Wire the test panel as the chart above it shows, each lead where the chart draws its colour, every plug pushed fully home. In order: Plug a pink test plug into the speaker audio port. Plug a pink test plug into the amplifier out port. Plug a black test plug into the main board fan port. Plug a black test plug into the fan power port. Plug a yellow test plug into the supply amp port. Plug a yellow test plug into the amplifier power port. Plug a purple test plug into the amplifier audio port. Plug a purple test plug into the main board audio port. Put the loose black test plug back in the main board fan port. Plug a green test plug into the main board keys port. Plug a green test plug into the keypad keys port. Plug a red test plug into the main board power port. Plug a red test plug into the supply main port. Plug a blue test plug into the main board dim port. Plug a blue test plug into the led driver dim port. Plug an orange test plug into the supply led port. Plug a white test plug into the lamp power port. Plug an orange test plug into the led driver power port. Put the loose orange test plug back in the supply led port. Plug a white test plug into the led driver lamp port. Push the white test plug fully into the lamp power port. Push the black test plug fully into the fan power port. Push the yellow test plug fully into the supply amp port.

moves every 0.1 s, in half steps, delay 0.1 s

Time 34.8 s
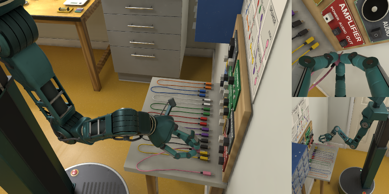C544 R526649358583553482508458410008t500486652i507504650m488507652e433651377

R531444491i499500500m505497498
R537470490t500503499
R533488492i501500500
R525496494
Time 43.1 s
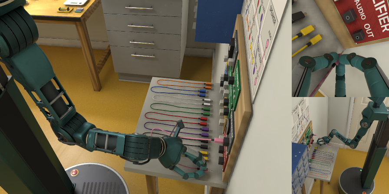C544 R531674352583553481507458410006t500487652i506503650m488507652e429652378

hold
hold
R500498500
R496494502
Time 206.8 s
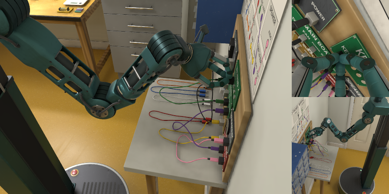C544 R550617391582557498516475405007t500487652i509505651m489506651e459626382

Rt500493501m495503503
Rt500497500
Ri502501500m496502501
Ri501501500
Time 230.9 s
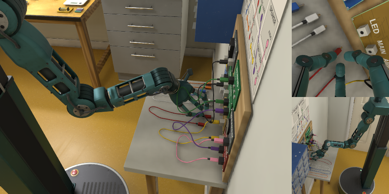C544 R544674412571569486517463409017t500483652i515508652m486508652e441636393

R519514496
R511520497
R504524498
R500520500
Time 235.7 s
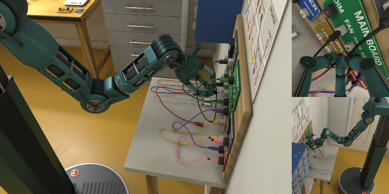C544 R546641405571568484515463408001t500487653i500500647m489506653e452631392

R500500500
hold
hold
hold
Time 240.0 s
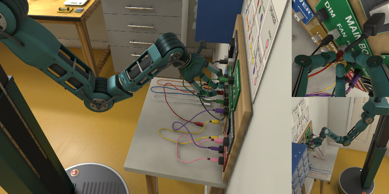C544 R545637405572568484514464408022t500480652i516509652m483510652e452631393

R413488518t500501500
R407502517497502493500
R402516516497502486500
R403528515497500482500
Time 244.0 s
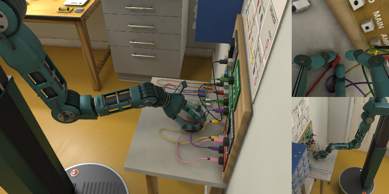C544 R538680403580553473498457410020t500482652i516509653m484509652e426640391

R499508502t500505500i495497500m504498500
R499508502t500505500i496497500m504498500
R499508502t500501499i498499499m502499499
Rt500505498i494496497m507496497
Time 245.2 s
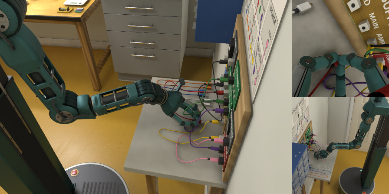C544 R535675404580553473498457410005t500487653i504502649m488507653e423640391

hold
hold
hold
hold
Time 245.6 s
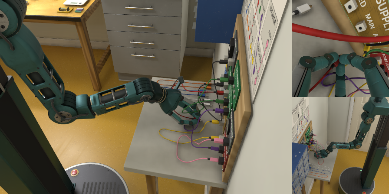C544 R535675404580553473498457410006t500487653i506503650m488507653e423640391

hold
hold
hold
hold
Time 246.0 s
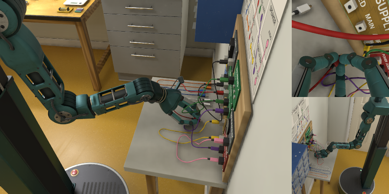C544 R535675404580553473498457410006t500487653i506503650m488507653e423640391

hold
hold
hold
R500488500t500506498i499499500m507496497
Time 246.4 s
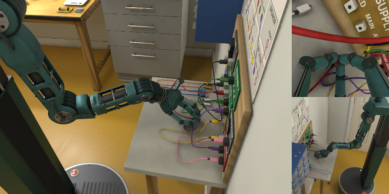C544 R535674404580553473498457410006t500487653i506503650m488507653e423640391

R497472501t500507497i497499499m508495496
R485450505m509495496
R469434509497498501500
R445424515493498503500t500507497
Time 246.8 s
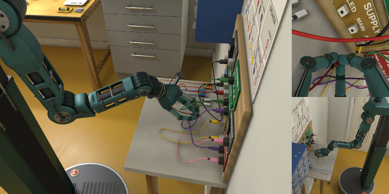C544 R530663405580553473499456410004t500487653i504502649m488507653e422640391

R426420520488498504500t500509496i497498498m511494494
R416418525482498505500t500510495i495497497m512493493
R414418528479498508500t500511494i494497496m514492492
R423426529468496510500t500512494i493496496m515491491
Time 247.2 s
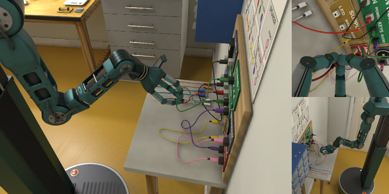C544 R514648410579553469502447415002t500488653i501501648m488507653e417641391

R438440527455494514500t500513493i494496495m517490490
R480472520449492517500t500514493i493496495m518490489
R522508514446492518500
R560544502452494517500t500512494i496498497m515491491
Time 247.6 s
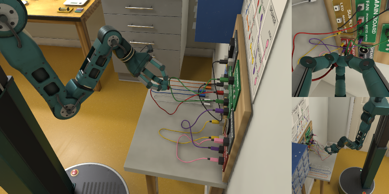C544 R509641413576548456514422439001t500488652i500500647m488507653e425640398

R583566496461494513500t500513493i494497496m517490490
R593578488473496509500t500514493
R595580484481496507500
R591572484488496504500
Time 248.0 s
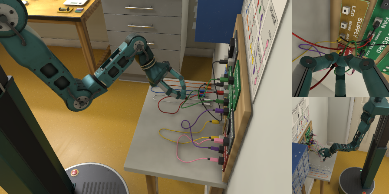C544 R528656411574542447521411459001t500488652i500500647m488507653e435637402

R586560483493496503500
R573542485496498502500
R561524486
R544510490
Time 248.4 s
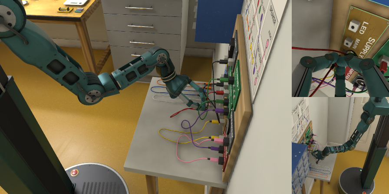C544 R545666408573541446523410464001t500488653i500500647m488507653e446632405

R528502494
R511500497t500512494i496498497m515491491
Rt500510495i498499499m513493493
hold
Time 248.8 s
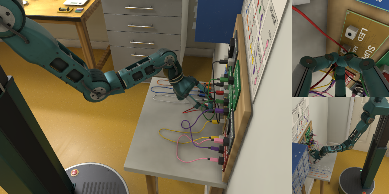C544 R547666407574541446523410463001t500488653i500500647m488507653e448631405

hold
R508500498498502496500
R515500498498504492500
R514500500
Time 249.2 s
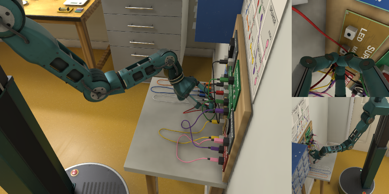C544 R549666407574539445520409463001t500488653i501500648m488507653e449630405

R510500499499502497500
R507500497
R507498497
R507500497t500512494i496498497m515492491
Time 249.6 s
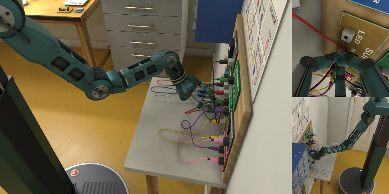C544 R550666407574537444519409464001t500488653i501500648m488507653e450630406

Rt500513493i495497496m516491490
R504500498t500514493i493496495m518490489
hold
hold
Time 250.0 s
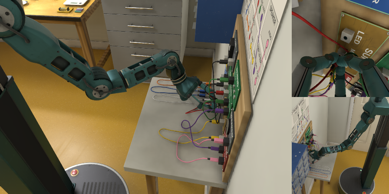C544 R550666407574538444519409464000t500488652i500500647m489507652e450630406

R507500497
R512500496t500515492m519489488
R515500495
R518500495
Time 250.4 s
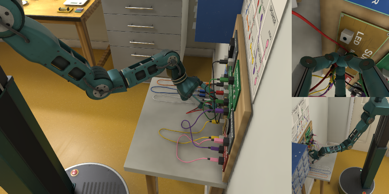C544 R551666407574538444519409464000t500488652i500500647m489507652e451629406

R521500492i493496495
R523502491
R521502492
hold
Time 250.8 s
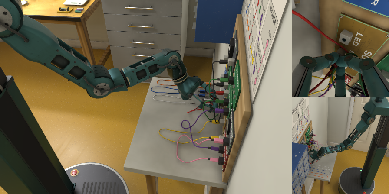C544 R551666407574538444519409464000t500488652i500500647m489507652e453628406

hold
R508502495t500513493i495497496m517490490
R497502498t500513494i496498497m516491491
R495502497t500509496i500500499m512493494
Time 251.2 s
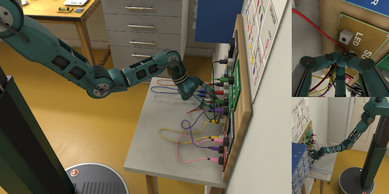C544 R551666407574538444519409463000t500488652i500500647m489507652e451629406

Rt500501498i508505503m503498497
Rt500496500i513508506m498501500
Rt500496500i513508506m497502500
R500500500t500497500
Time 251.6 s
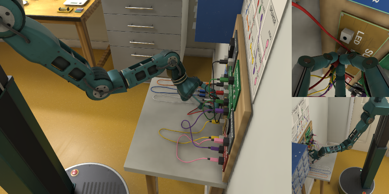C544 R551666406574537444519409464012t500484653i510506651m487508652e451629406

Rt500498500i506503501m498501500
Rt500499500
Ri503502500
R494500501
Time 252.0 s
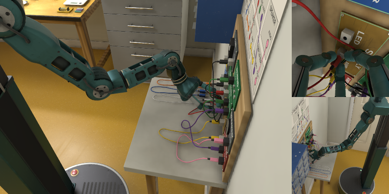C544 R551666406574537444519409464019t500483653i515509652m485509652e451629406

R488502500500498500500i502501501
R484502499
R486502500i500500501
hold
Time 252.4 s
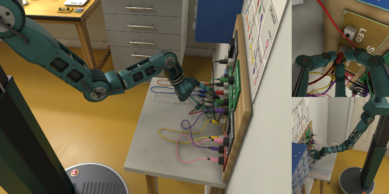C544 R548666406575538445519409464020t500482653i517510653m485509652e448631405

R497500501i498499500
Rt500503500i496498499m502499500
Rt500505500i495497499m504498500
Rt500505500
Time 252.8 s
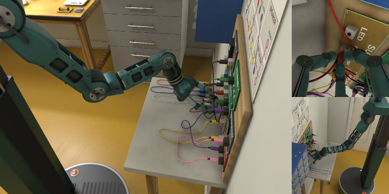C544 R547666407575537445519409464015t500485653i513508653m486508652e448631405

Rt500503498i496498498m503498498
Rt500506497i492495496m508495496
R501500498t500510495i489493494m512493493
Rt500506498i494497498m508495497
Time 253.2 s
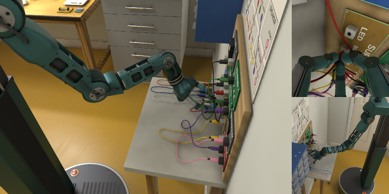C544 R547666406574538445519409464003t500488652i504502649m489506652e448631405

Rt500503499i501500501m504498498
Rt500504499i501500501m505497498
Rt500505498i499500500m507496497
Rm506497497
Rt500506497m507496496
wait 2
R506500499m507496497
R511500497
R514500497
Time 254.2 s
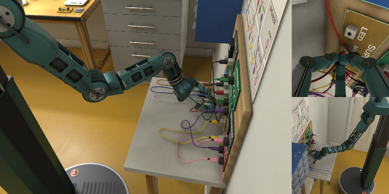C544 R548666406574538445519409464004t500488652i504503649m489507652e448631405

R518498495i498499499m508495496
R520500494t500507497i497498498m509495495
R522500495t500508497i496498498m510494495
Rt500509496i495497497m511493494
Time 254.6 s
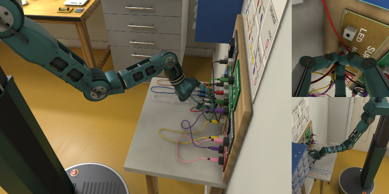C544 R549666406574538445519409464003t500487652i503502649m488507652e450630405

Rt500510496i495497497m513493494
Rt500511494i494497496m514492492
R512500496
Rt500513494i493496496m516491491
R509500496t500513493i492495495m517490490
R507500497t500514493
R502500497t500510495i496498497m513493493
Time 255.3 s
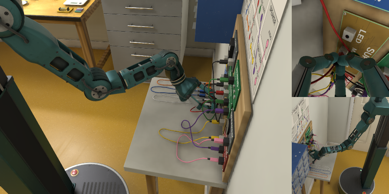C544 R549666406574538445519409464002t500488652i502501648m489507652e450630405

R497498501t500502499i505503502m504497498
R489492507t500494500i514508504m495503500
R476484516t500493500i515509504m494503500
R459476528t500493500m493504501
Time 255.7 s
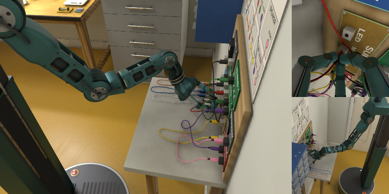C544 R547665408574538445519409464015t500483652i512507651m486508652e448631405

R446470541t500497500i505503501m497502501
R436468549503500499500
R431468549508502498500t500501500
R435470544522502495500
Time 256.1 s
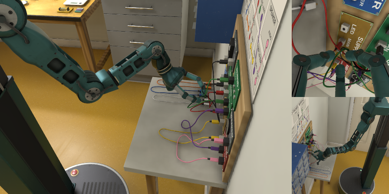C544 R534658417575539446519410461024t500480652i517510652m483510653e440634407

R443472538536500492500
R452474531552500488500
R460478527563502486500
R465480523566502485500
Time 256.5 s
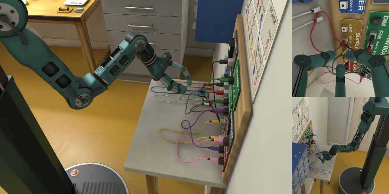C544 R523653425578549462512428431023t500480652i517510652m483510653e430638401

R468482520561500486500
R474486515547500489500
R482492510531500491500
R492496505515500495500
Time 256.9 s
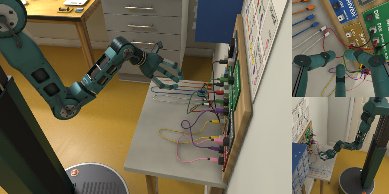C544 R517650429582553481507457410023t500480652i517510652m483510653e421640394

R499500502
hold
hold
hold
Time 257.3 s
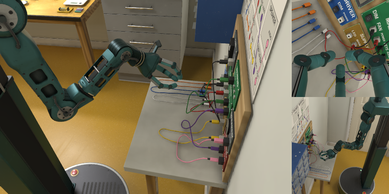C544 R518650429582553481507458410023t500480652i517510652m483510653e420640394

hold
hold
R494508510i499500500m501500500
R490520524500498500500
R492538542
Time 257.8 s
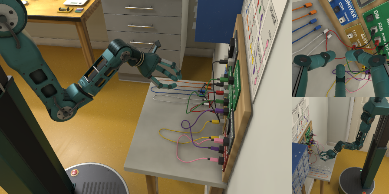C544 R516652432583553481507457410023t500480652i517510652m483510653e419641394

R504554554501498498500
R528560558501496498500
R552560549500496500500
R563554531t500501500
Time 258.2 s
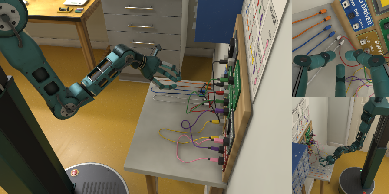C544 R523665444583553483508457410022t500480652i516509652m483510653e424640398

R562546513502498501500
R552540500
R541534495
R528526494500498500500
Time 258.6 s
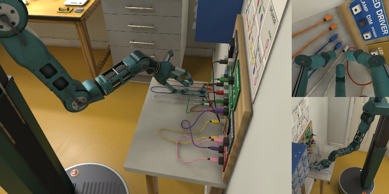C544 R533673444583553483509458410021t500481652i516509652m483510653e431638402

R518518495
R508508498
hold
hold
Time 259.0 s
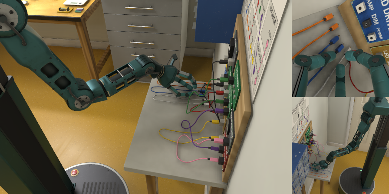C544 R535675444583553484510457410021t500481652i516509652m483510653e433637402

R500500500
hold
R506504499
R511508497500502500500
R518512495500504500500
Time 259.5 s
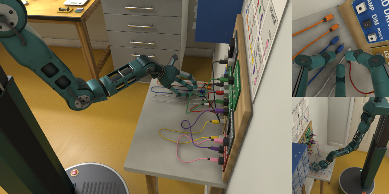C544 R536676444583553484509458410021t500481652i516509652m483510653e434637402

R522516495500504500500
R525516494500504500500
R525512494
R522508495500502500500
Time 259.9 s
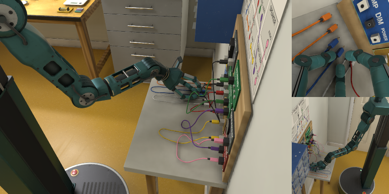C544 R542679442583553481507457410021t500481652i516509652m483510653e438635404

R521504497
R518502495
R514502497t500503500i498499500m503498500
R507504500t500505500i497498500m504497500
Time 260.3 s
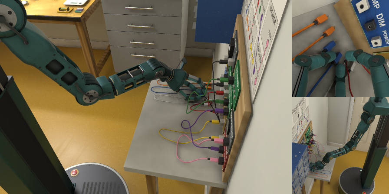C544 R545680442583553481506457410020t500482652i516509652m484509653e441634405

R502508501i496498500
R502508501t500505500i496498500m505497500
R501508503t500499500i496498500m501500500
Rt500499500i496498501
